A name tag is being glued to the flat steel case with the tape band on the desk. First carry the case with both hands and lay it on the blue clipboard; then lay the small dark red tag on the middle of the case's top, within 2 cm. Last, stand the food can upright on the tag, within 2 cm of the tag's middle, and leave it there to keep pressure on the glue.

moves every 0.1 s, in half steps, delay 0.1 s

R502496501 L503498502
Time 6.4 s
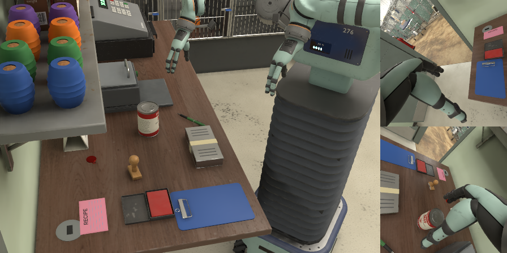C538 R496680566500600500448500414081t513490603i518589604m503590605e532591639 L561647486500600500552500586081t513510603i518411604m503410605e642596475

Lt500501500i500498500
Lt500507497i500492496m500495498
L503496499t500513493i500486493m500489494
Lt499517489i500482488m500482489
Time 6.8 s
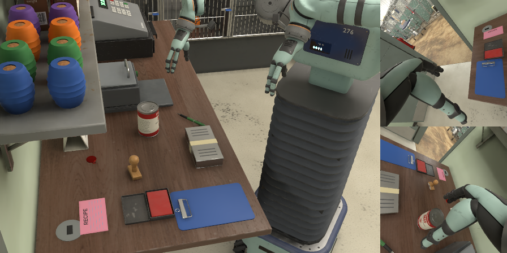C538 R496680566500600500448500414081t513490603i518589604m503590605e532591639 L561647486500600500552500586081t513514602i518409603m503408604e642596475

Lt499515489i500485489m500487490
Lt499510491i500490491m500491492
Li500494493m500494494
Li500497496
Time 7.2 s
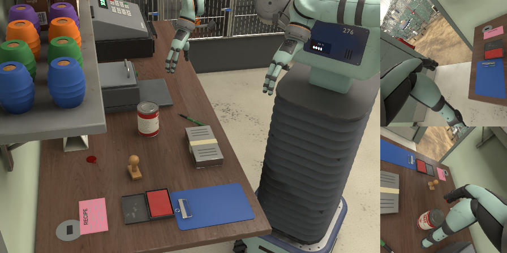C538 R496680566500600500448500414081t513490603i518589604m503590605e532591639 L561647486500600500552500586081t512530591i518392592m503393593e642596475

Lm500497498
Rt500499500i500502500 Lt501500500
Rt500493497i500508496m500505498 Lt501500500
Rt500486493i500516491m500512493
Rt499483489i500521487m500515491
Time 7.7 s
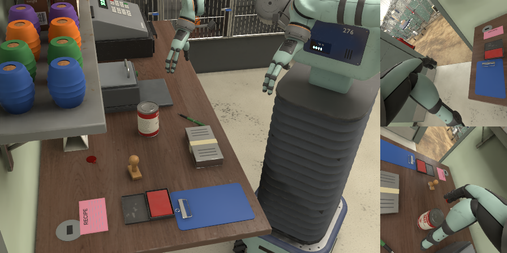C538 R496680566500600500448500414081t512486602i518591603m503592604e532591639 L561647486500600500552500586081t513531589i518390590m503389591e642596475

Rt500485488i500515489m500514490
Ri500511491m500510492
Ri500506493m500507494
Ri500502496
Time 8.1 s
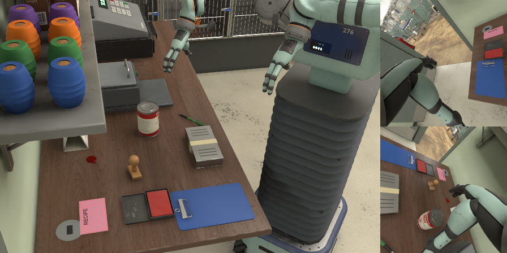C538 R496680566500600500448500414081t512470590i518609592m503608594e532591639 L561647486500600500552500586081t513531589i518390590m503389591e642596475

Ri500498501m500500499
R507504500500504500500t500503504i500496503m500498502 L499508506501504503500t500496504i500503503m500503503
R512514495500508500500t500505504i500495504m500497502 L490524513502508504500t500495504i500504503m500502501
R515520490500514500500t500502502i500498502e473528503 L480542518505514507500t500498502i500502502m500502502
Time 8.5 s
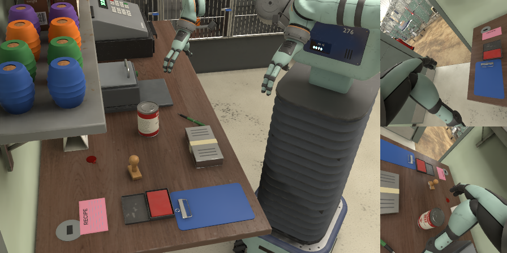C538 R496682566501600500446501416081t512470591i518608592m503609592e531591639 L560648487499600501554500584081t513530591i518391591m503390592e642597475

R515526486500518500500t500503502i500497502 L473556523506518510500t500497502i500503502m500502501
R519532483500520500500t500510506i500491504m500495502 L468568528507522511500t500490506i500508504m500505502
R522536483500522500500t500501501i500498501m500500501e458526473 L463576532510524510500t500499501i500501501m500501500
R516530484499522502500t500506503i500494503m500497501e466490443 L467568529508522509500t500493504i500506504m500504502
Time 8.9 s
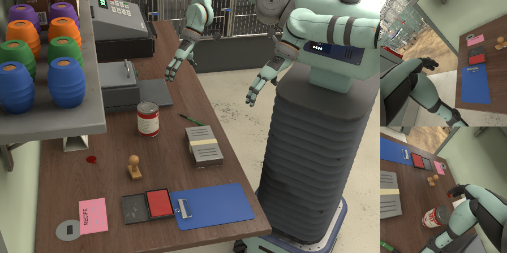C538 R500689563501600500435501424081t512477595i518601595m503605594e524599639 L553662492493600506565500576081t513523595i518397595m503394594e638607472

R517524487497518501500t500495497i500505498m500501500e475472428 L476552521507518508500t500504497i500497499m500500501
R519520488498514499500e479478432 L484540516505514507500t500497502i500503502m500502502
R518520489498512499500t500496498e478494446 L484536516506512506500t500505497i500497498m500499500
R518528489498516499500e469520459 L476546521508514507500m500499500
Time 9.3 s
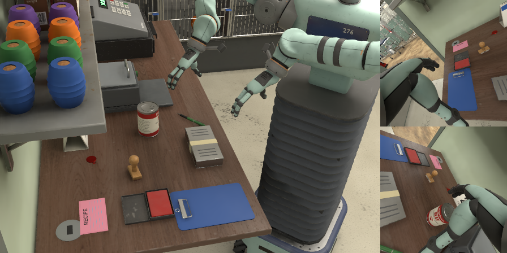C538 R503695559500600500426500433081t512474594i518604594m503606595e518595626 L547674497489599512575500567081t513523596i518397596m503395595e634618470

R522538483498522499500e448574493 L468564528509520508500
R521540480497524498500e440656555 L462572529511524509500t500502499
R516534488498522499500e460712588 L466566527511522509500
R518532492500518500500 L472556525509518508500
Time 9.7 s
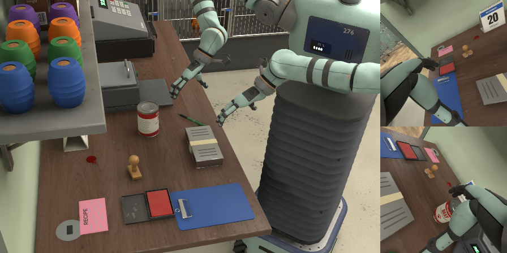C538 R506703555501600498416500445081t512474594i518605594m503606595e509612627 L539689503487597522584499554081t513526593i518395594m503394595e630632471

R519536490500520500500 L473560526509518508500
R526542478499522502500 L469572526511522509500
R526548476499526502500 L463580527512526507500
R524548479500524500500 L460584530513524505500
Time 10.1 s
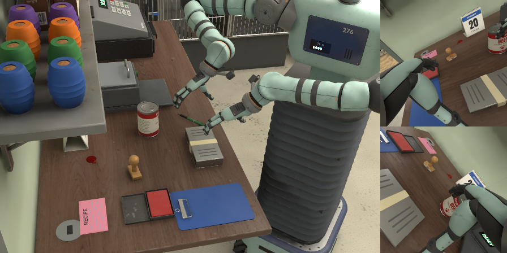C538 R511713552501600498408500460081t512474594i518605594m503606595e506650633 L531704510487594531592500540081t513527594i518395594m503394595e627646474

R521544484498520499500 L462578529513522505500
R517540487497518501500 L472568525510518506500
R514536492499514502500 L481558517507512504500
R510530494500508500500 L491546508503506502500
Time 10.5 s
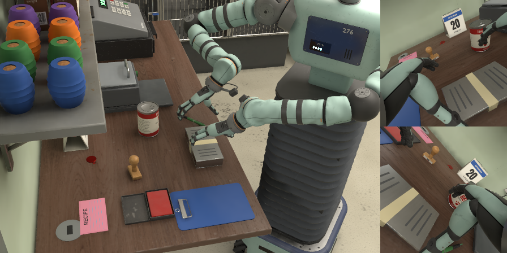C538 R514723548501600497403500475081t512474594i518605594m503606595e510671626 L524721516490590542597499525081t513527594i518395594m503394595e621660484

R506520497500504500500 L497530505
R504508500 L501512503
hold
hold
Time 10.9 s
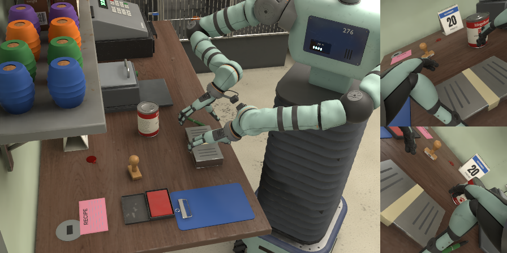C538 R515727548501600497403500478081t512474594i518605594m503606595e512676625 L522727516490590543597500523081t513527594i518395594m503394595e619665489

L504494500500502500500
R503496499
R503502499t500505503i500494504m500496503 L502502501t500495503i500505503m500505503
R502514501 L502514501m500505504
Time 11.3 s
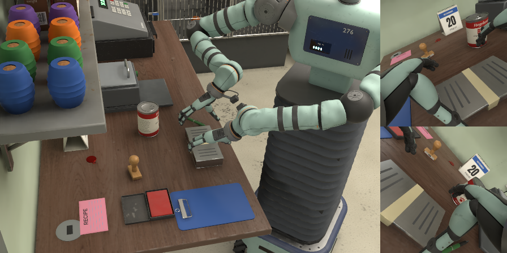C538 R515727548501600497403500477081t512474594i518605594m503606595e512676625 L522727516491590543597500522081t513527594i518395594m503394595e619665489

R502526501m500496504 L503524502i500504503
R503534499t500502502m500497503 L503534502t500498502i500503503m500503503
R503536499 L503538499t500499501m500502501
R502534501t500501501m500498501e503508495 L502532501t500499501i500501501
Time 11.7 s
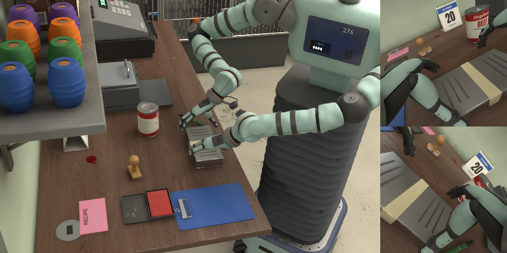C538 R515734548501600497403500477081t513479597i518599598m503601599e514678625 L522734516491590543597499522081t513522597i518400598m503400599e618669492

R502526501t500502500i500496502m500497501 L503526502t500498501i500504502m500502501
R503518499t500499499i500500501m500499500 L503518502t500501500i500500499m500499500
R503510499t500499500 L503508499t499500500m500499500
Rt500499500i500502499 Lt500501500i500498499m500499500
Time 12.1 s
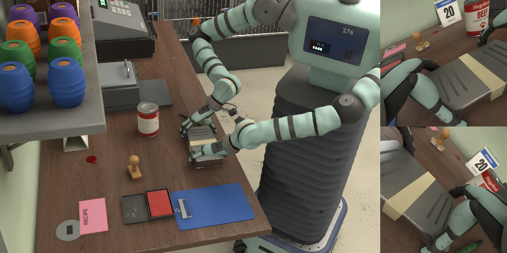C538 R515740548501600497403500477081t513480597i518598599m503599600e515680624 L522740516491590543597500522081t513521598i518402599m503401600e618673497

hold
hold
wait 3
R503494502 L506494501
L506492501
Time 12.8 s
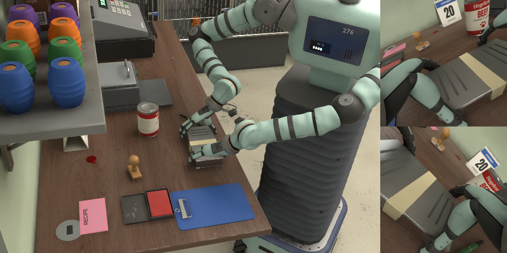C538 R515741548501600497403500477081t513479598i518599598m503599599e515681624 L522740516491590543597500522081t513521598i518401598m503400600e617673498

L505494503
hold
hold
hold
